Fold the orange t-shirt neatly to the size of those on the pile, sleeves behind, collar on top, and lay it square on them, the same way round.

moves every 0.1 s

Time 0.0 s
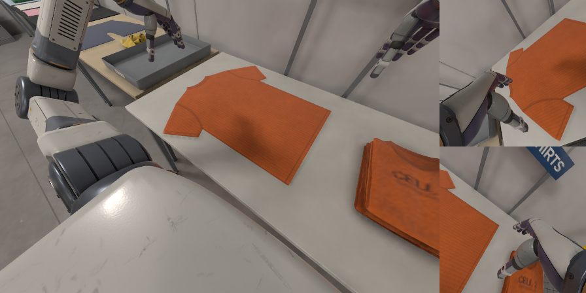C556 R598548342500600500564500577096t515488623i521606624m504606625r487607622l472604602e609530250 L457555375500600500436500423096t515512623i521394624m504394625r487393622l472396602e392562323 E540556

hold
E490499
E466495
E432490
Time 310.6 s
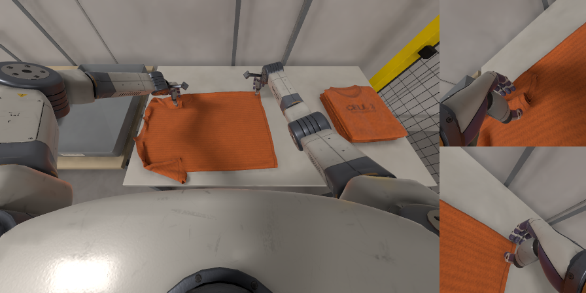C563 R550653414500600502500498600031t515524624i521569625m504570625r487570621l473572609e565596308 L442651394500600502500502400046t515483625i521423626m504423625r488422622l473420609e399561311 E500563

R500511500 L501515499500500499500
R500509500 L501513498
R500508500 L500510499
R500504500
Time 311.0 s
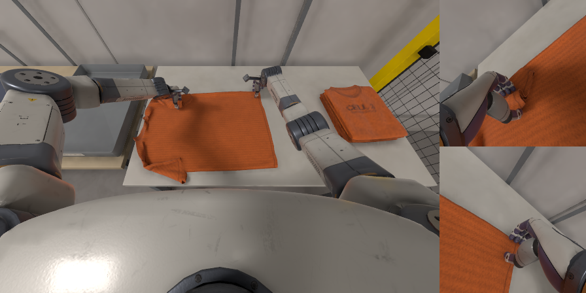C563 R550657414500600502500498600031t515524624i521569625m504570625r487570621l473572609e564596309 L442656393501600502500502400046t515483625i521423626m504423625r488422622l473420609e400564311 E500563

L500502500
L500500500
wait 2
Lt500494500i500506500m500505501r500505500l500505500
Lm500505501
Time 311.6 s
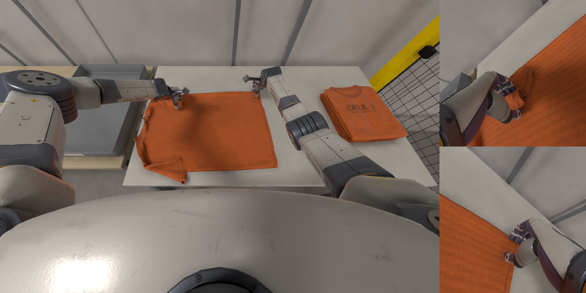C563 R550657414500600502500498600031t515524624i521569625m504570625r487570621l473572609e564596309 L442656393501600502500502400044t515483625i521424626m504424625r488423622l473421609e400565311 E500563

Lt500494500i500507500m500505500r500506500l500505500
Lt500495500i500507500m500506500r500506500l500505500
Lt500495500i500507500m500506500r500506500l500505500
Lt500495500i500507500m500506500r500506500l500505500
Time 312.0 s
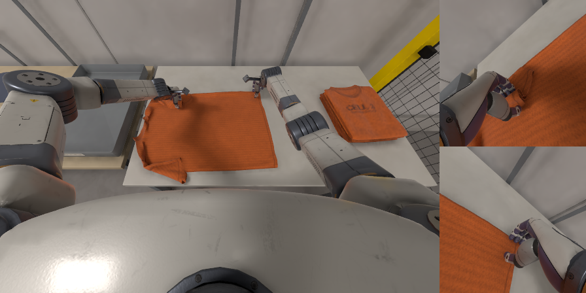C563 R550657414500600502500498600031t515524624i521569625m504570625r487570621l473572609e564596309 L442656393501600502500502400028t515475625i521434626m504431626r488431622l473429609e400565311 E500563

Lt500495500i500507500m500506500r500506500l500505500
Lt500495500i500507500m500506500r500506500l500505500
Lt500495499i500507499m500506499r500506500l500505500
Lt500494499i500507499m500506499r500506500l500505500
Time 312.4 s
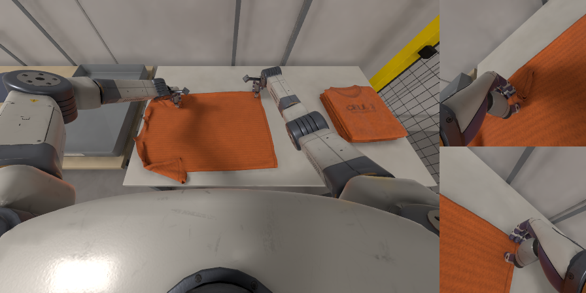C563 R550657414500600502500498600031t515524624i521569625m504570625r487570621l473572609e564596309 L442656393501600502500502400014t515469625i521442626m504439626r488439622l472435609e400565311 E500563

Lt500495500i500507500m500506500r500506499l500505500
Lm500505500r500506499l500505500
Lt500496500i500506499m500505500r500506500l500505500
Lt500494500i500506498m500506500l500505500
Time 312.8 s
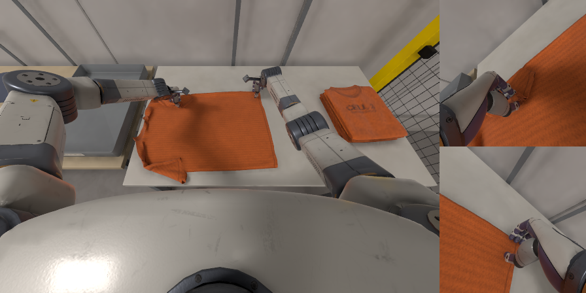C563 R550657414500600502500498600031t515524624i521569625m504570625r487570621l473572609e564596309 L442656393501600502500502400004t515466625i521448626m504445626r488446622l472441609e400565311 E500563

Lr500505500l500505500
Lm500506499r500506500l500505500
Lt501490497i500505498m500504498l500507500
Lt502476491i499513495m500507496
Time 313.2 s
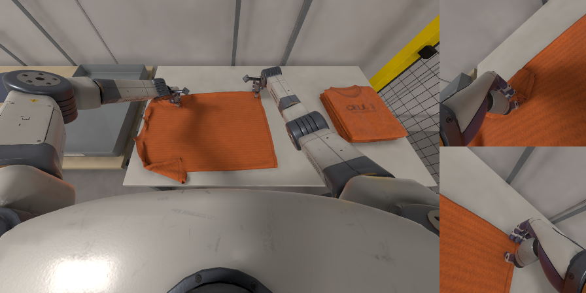C563 R550657414500600502500498600031t515524624i521569625m504570625r487570621l473572609e564596309 L442656393501600502500502400001t515465626i521449626m504449626r488452622l472448609e400565311 E500563

Lt504465483i498519491m501510494
Lt505462480i497522489m501511494
hold
Lt505463481
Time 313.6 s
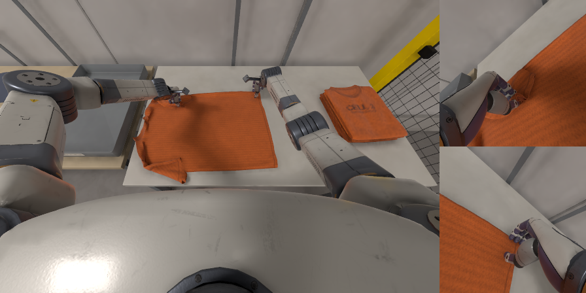C563 R550657414500600502500498600031t515524624i521569625m504570625r487570621l473572609e564596309 L442656393501600502500502400000t514462625i521448626m503449626r488453622l472451609e400565311 E500563

hold
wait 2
R500502500
R500503500
R500503500
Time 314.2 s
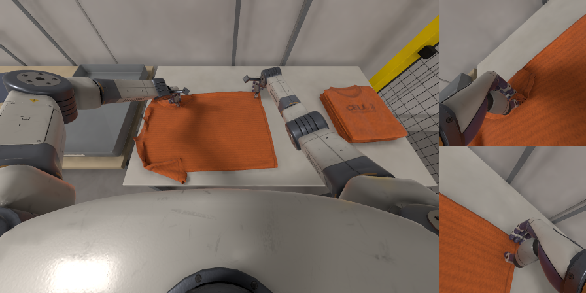C563 R550658414500600502500498600030t515524624i521569625m504570625r487570621l473572609e564596309 L442656393501600502500502400000t514462625i521448626m503449626r488453622l472451609e400565311 E500563

R500504500
hold
R500504500
hold
hold
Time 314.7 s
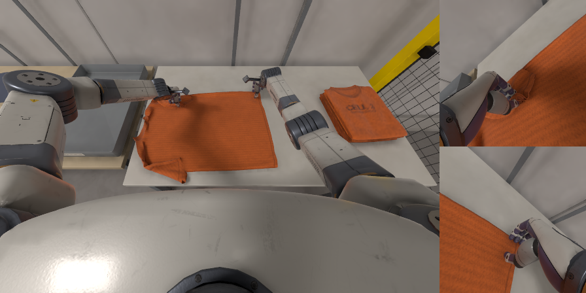C563 R550658415500600502500498600031t515524624i521569625m504570625r487570621l473572609e563596309 L442656394501600502500502400000t514462625i521448626m503449626r488453622l472451609e400565311 E500563

hold
Rt500505500i500496500m500495500r500495500l500495500
R500505500
Rt500505500i500496500m500495500r500495500l500495500
Rt500505500i500496500m500495500r500495500l500495500
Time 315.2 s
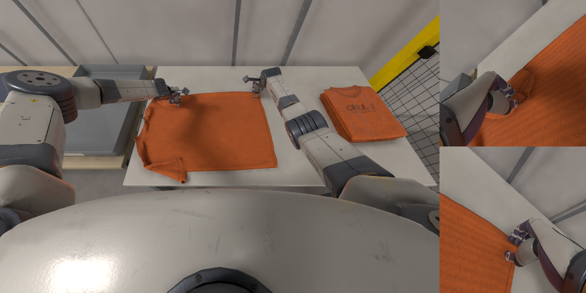C563 R550658415500600502500498600022t515528624i521565625m504565625r487564622l472566610e563596310 L442656394501600502500502400000t514462625i521448626m503449626r488453622l472451609e400565311 E500563

R500504500t500505500i500496500m500495500r500495500l500494500
Rt500505500i500496500m500495500r500495500l500494500
Rt501505500i500496500m500495500r500495500l500494500
R501505500t501506500i500496500m500495500r500495500l500494500
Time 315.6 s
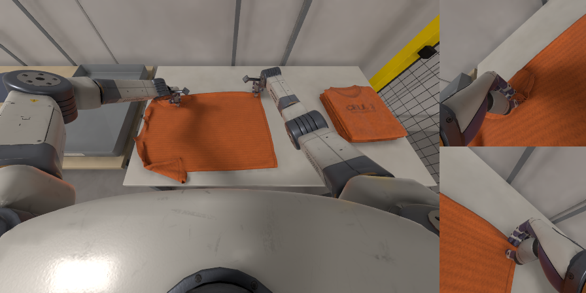C563 R550658415500600502500498600012t515532625i521560625m504558625r487558622l472559610e563596309 L442656394501600502500502400000t514462625i521448626m503449626r488453622l472451609e400565311 E500563

Rt501506500i500496500m500495500r500495500l500494500
Rt500506500i500495500m500495500r500495500l500494500
Rt500507500i500495500m500495500r500495500l500494500
Rt500507499i500495500m500494500r500495500l500495500
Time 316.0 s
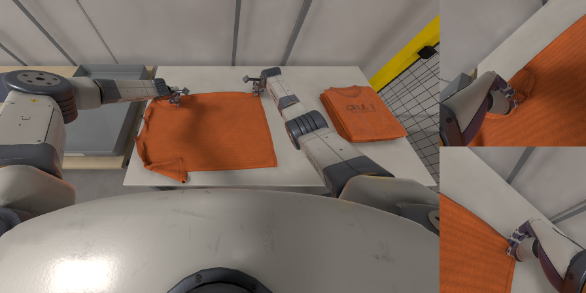C563 R550658415500600503500497600003t515536626i521555626m504553626r487552622l472551610e563596309 L442656394501600502500502400000t514462625i521448626m503449626r488453622l472451609e400565311 E500563

R501505500t500503499i500495500m500494500r500495500
R501505500i500494499m500494499r500496500
Ri500493499m500497499
Rt501511497i499496498m500497498
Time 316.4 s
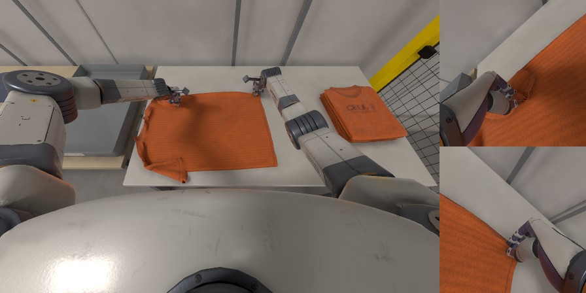C563 R550658415500600503500497600001t515534625i522551626m504550626r487547622l472549610e563596309 L442656394501600502500502400000t514462625i521448626m503449626r488453622l472451609e400565311 E500563

Rt503525491i499490495m501494496
Rt504537483i498485492m501490494
Rt505541480i498483491m501488494
hold
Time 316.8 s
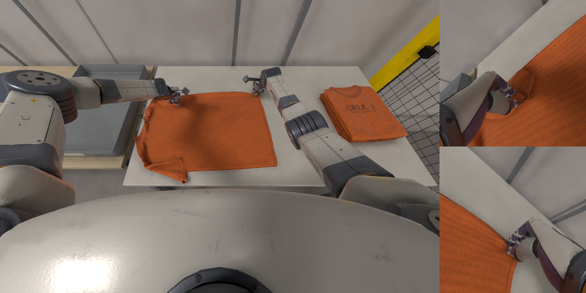C563 R550658415500600503500497600000t515537625i522551626m502550626r487547622l472549610e563596309 L442656394501600502500502400000t514462625i521448626m503449626r488453622l472451609e400565311 E500563

hold
hold
Ri497479491
Ri497479490
R500505500t505537481m503489494
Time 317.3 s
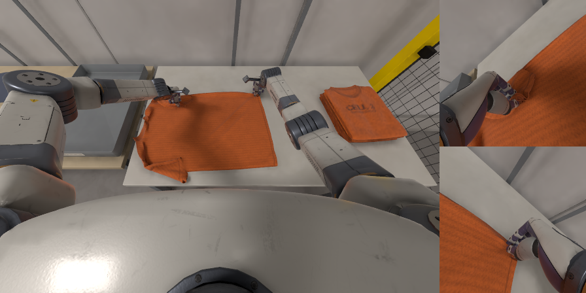C563 R550658415500600503500497600000t515540625i521552626m502548625r487547622l472549610e563596309 L442656394501600502500502400000t514462625i521448626m503449626r488453622l472451609e400565311 E500563

R501505500500500500500i498478490
hold
hold
R500505499
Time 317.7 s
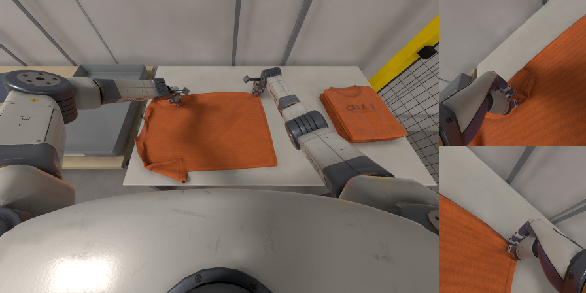C563 R550658415500600503500497600000t516539625i521552626m505549626r487547622l472549610e563596309 L442656394501600502500502400000t514462625i521448626m503449626r488453622l472451609e400565311 E500563

hold
hold
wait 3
L500496503500499501500
R500505499500500500500 L499491505501499501500
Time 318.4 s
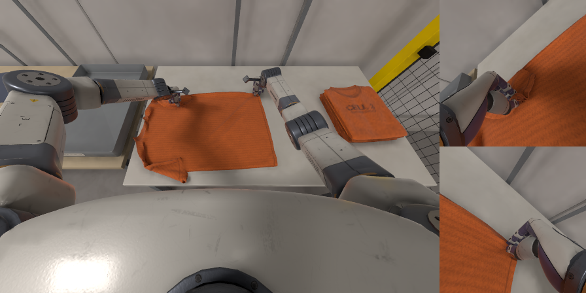C563 R550658415500600503500497600000t516540625i521552626m505549626r487547622l472549610e563596309 L442656394500600502500502400000t514462625i521448626m503449626r488453622l472451609e400564311 E500563

R500504499 L498487508
R500504499501500500500 L497487508501500500500e500491502
R500503499 L497486509502500500500e500490502
R500502499502500500500 L498484509502500500500
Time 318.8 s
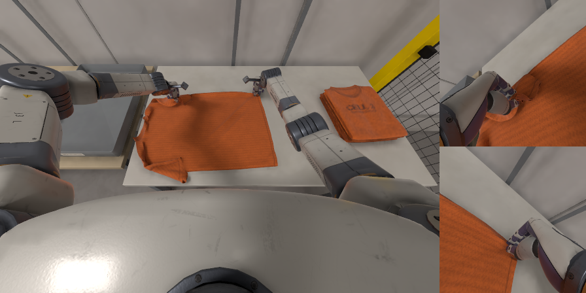C563 R550658415500600504500496600000t516540625i521552626m505549626r487547622l472549610e564597308 L441650397500600505501505400000t514462625i521448626m503449626r488453622l472451609e400561311 E500563

R500501500502500500500 L497483510502500500500
R501500500502500500500 L497482512502500500500
R501498499502500500500 L496481513502500500500
R500497499503500500500 L496480515502500500500
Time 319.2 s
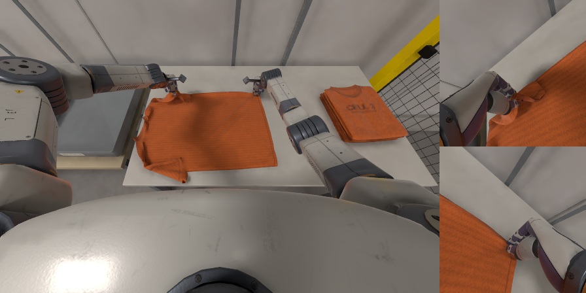C563 R550657414500600507500493600000t516540625i521552626m505549626r487547622l472549610e566599306 L440643401500600507500507400000t514462625i521448626m503449626r488453622l472451609e400558311 E500563

R500494499504500500500 L496478518504500500500
R500492498505500500500 L496478519505500500500
R500490497505500500500 L495477521506500500500e504491502
R500489496506500500500 L495477520506500500500
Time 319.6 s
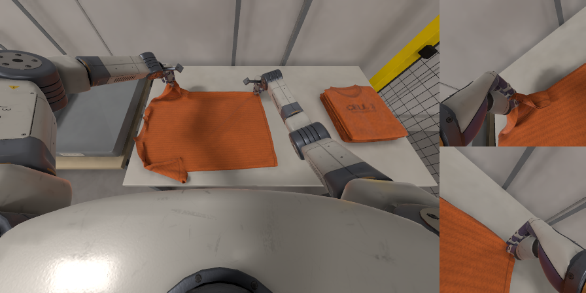C563 R550655414500599513500487599000t516540625i521552626m505549626r487547622l472549610e568603303 L438634409500599513501513401000t514462625i521448626m503449626r488453622l472451609e401555312 E500563

R500487494506500500500 L495476519506500501500
R501487492507500500500 L494477516507500501500
R500485490507500500500t504538480 L495476510507500500500
R500486487506500500500 L495476502506500500500
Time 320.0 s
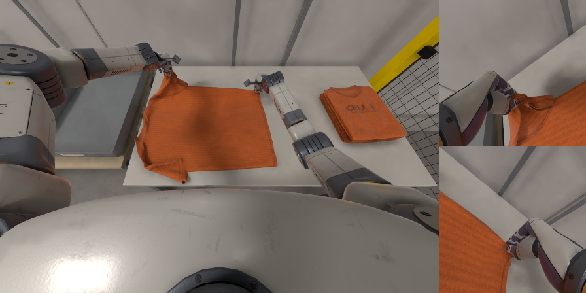C564 R550649411500597522500478597000t516540625i521552626m505549626r487547622l472549610e573608297 L436625416499597522500522403000t514462625i521448626m503449626r488453622l472451609e400553312 E500563

R500485484505500500500 L497477492505500500500
R500485482505500501500 L498479483505500500500
R501486480505500500500 L499480475505500500500
R500488479504500500500e507508488 L499481469505500500500e472490479
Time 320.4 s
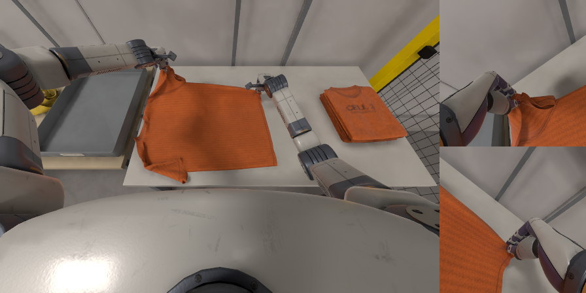C563 R550643404500596530501470596000t516540625i521552626m505549626r487547622l472549610e578614289 L435616410499596529500529404000t514461625i521448626m503449626r488453622l472451609e392550307 E500563

R500490479504500500500e513511481 L499485464504500500500
R500492480504500500500e512511481 L500488463504500500500
R501496480505500500500 L501492462504500500500
R501496483505500500500 L501494464505500500500
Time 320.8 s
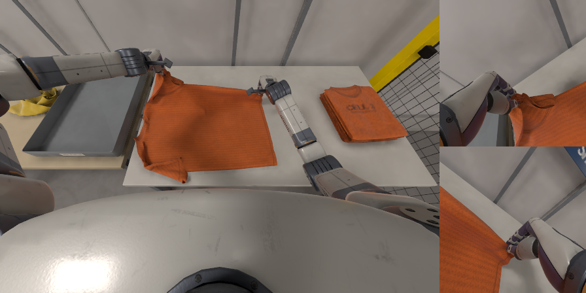C563 R550639396500593536501464593000t516540625i521552626m505549626r487547622l472549610e582618281 L435609396499593536500536407000t514461625i521448626m503449626r488453622l472451609e381548297 E500563

R501500485504500500500 L500500464504500500500
R500501487504499500500 L500502466504501500500e483505480
R500503488505499500500 L500505468504501500500e485504482
R501504489505500500500 L500508470504500500500
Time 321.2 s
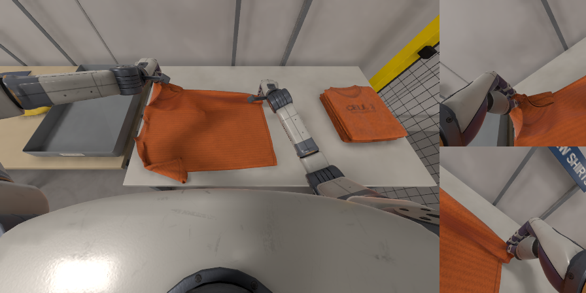C563 R551639391500591541500459591000t516540625i521552626m505549626r487547622l472549610e584621274 L435610382499591542500542409000t514461625i521448626m503449626r488453622l472451609e374550289 E500563

R501505490504500500500 L500509471504500500500
R500505491504500500500 L500510473504500500500
R500506491504500500500 L500512475504500500500
R500506491504500500500 L500513477503500500500
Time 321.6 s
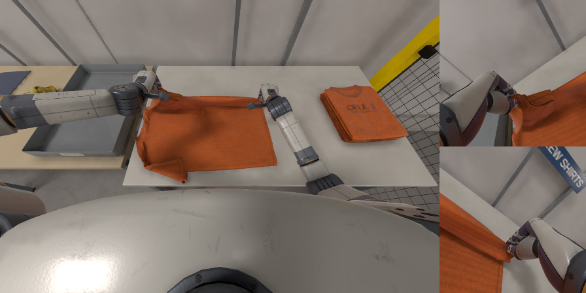C563 R551641387500588547500453588000t516540625i521552626m505549626r487547622l472549610e584624268 L435613371499588547500547412000t514461624i521448626m503449626r488453622l472451609e370555282 E500563

R500505492504500500500 L500514478503500500500
R501505492503500500500 L500515479503500500500
R501505493503500500500 L500515481503500500500e498507494
R500505493503500500500 L500516482503500500500
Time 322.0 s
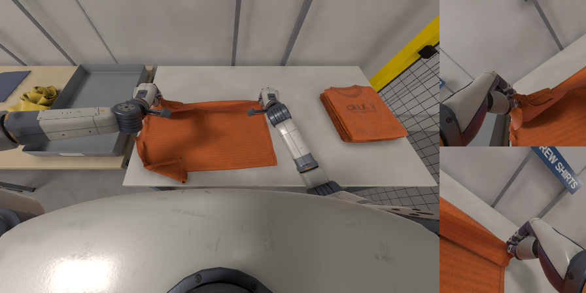C563 R551643384500586551500449586000t516540625i521552626m505549626r487547622l472549610e584626263 L435619363499586551500551414000t514461624i521448626m503449626r488453622l472451609e368559279 E500563

R500505493503500500500 L500515484
R500505493502500500500 L500515485502500500500
R501504494502500500500 L500513486502500500500
R500504495502500500500 L500513487502500500500
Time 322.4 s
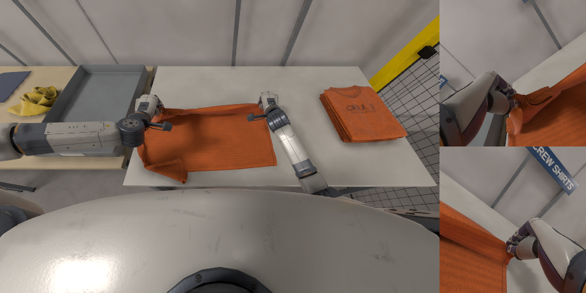C563 R551645381500584554500446584000t516540625i521552626m505549626r487547622l472549610e583628259 L435625356499584554500554416000t514461624i521448626m503449626r488453622l472451609e367563277 E500563

R500503495502500500500 L500512488502500500500
R500503495502500500500 L500511489502500500500
L500506493
hold
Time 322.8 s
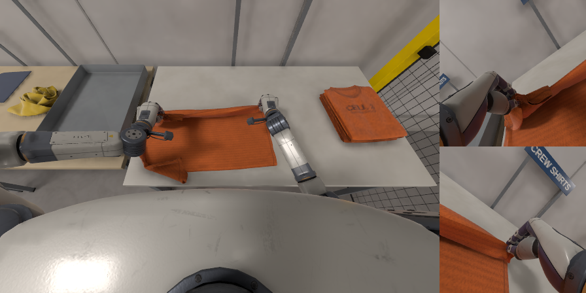C563 R551646380500583556500444583000t516540625i521552626m505549626r487547622l472549610e582629256 L435629352499583556500556417000t514461624i521448626m503449626r488453622l472451609e367565275 E500563

L500500500
hold
hold
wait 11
R500501499501500500500 L500504498501501500500
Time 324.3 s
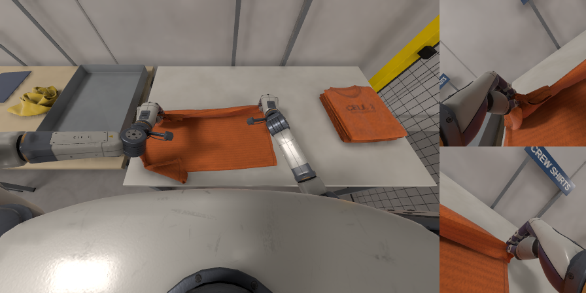C563 R551646380500583556500444583000t516540625i521552626m505549626r487547622l472549610e582629256 L435629352499583556500556417000t514461624i521448626m503449626r488453622l472451609e367565275 E500563

R500503499502501500500 L500508495
R500504498502501500500 L499512493502501500500
R500505498502500500500 L499513493502500500500
R501505498502500500500 L499515492502500500500e502506502
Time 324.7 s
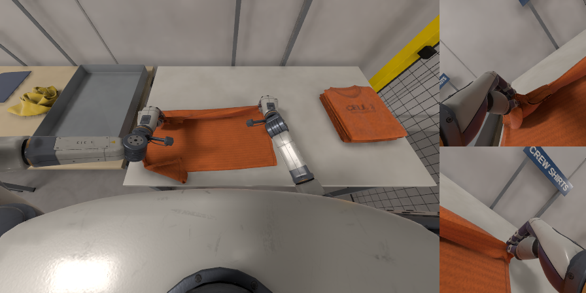C563 R551648379500582558501442582000t516540625i521552626m505549626r487547622l472549610e580630254 L435633350500582558499558418000t514461624i521448626m503449626r488453622l472451609e367568275 E500563

R500506498502500500500 L500516491502500500500e503507503
R500506498502500500500 L499518490502500500500e503509502
R500507497502500500500 L499519489502500500500
R500507497502500500500 L499519489502500500500
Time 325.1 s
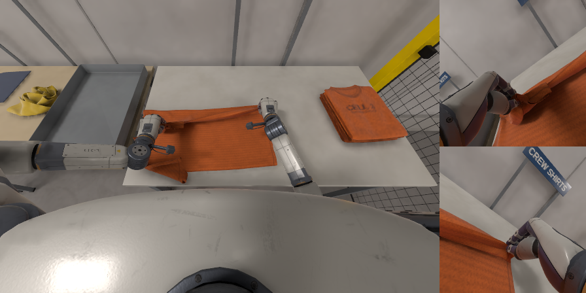C563 R551650378500580560501440580000t516540625i521552626m505549626r487547622l472549610e578631252 L434640346500580560499560420000t514461624i521448626m503449626r488453622l472451609e368570275 E500563

R500507497502500500500 L500519490502500500500
R501507497502500500500 L500519491502500500500
R500507497502500500500 L500517492502500500500
R501506497502500500500 L500516492502500500500
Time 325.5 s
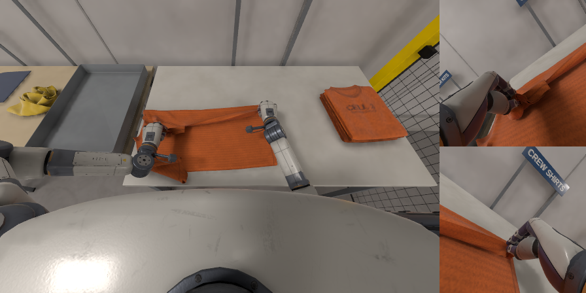C563 R551652377500578562501438578000t516540625i521552626m505549626r487547622l472549610e575632249 L434647343500578563499563422000t514461624i521448626m503449626r488453622l472451609e370575276 E500563

R501505498502500500500 L500515492
R500505498502500500500 L500513493502500500500
R500505498 L500510495e505506504
R500503499501500499500 L500506497
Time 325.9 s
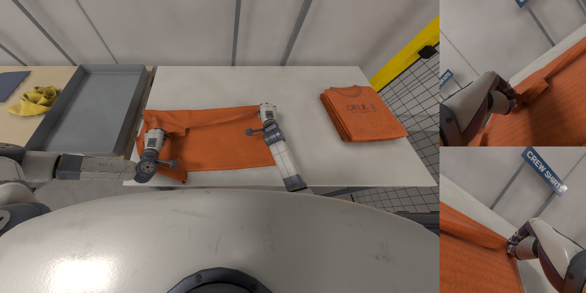C563 R551654376500577564501436577000t516540625i521552626m505549626r487547622l472549610e573633247 L434653340501577564499564423000t514461624i521448626m503449626r488453622l472451609e372579276 E500563

L500502499
hold
hold
hold
R501498501 L500497502500499500500
